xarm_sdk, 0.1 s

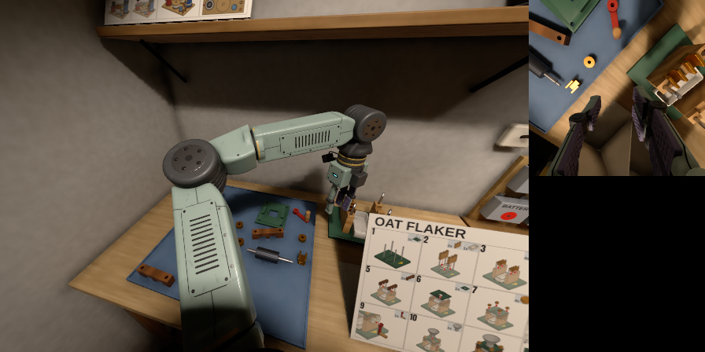R 636 -209 185, 0 0 -100, 46 -89 0, 43. Base. Camera 245 1 550, 83 1 -56, 1 -100 0
arm.set_servo_cartesian([636.3, -208.9, 184.8, 179.9, -0.2, 27.5])
arm.set_gripper_position(303)
base.move(0.0, 0.0, 0.0)

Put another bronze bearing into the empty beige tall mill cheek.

arm.set_servo_cartesian([619.0, -185.8, 170.8, 179.9, 0.0, 36.7])
arm.set_gripper_position(324)
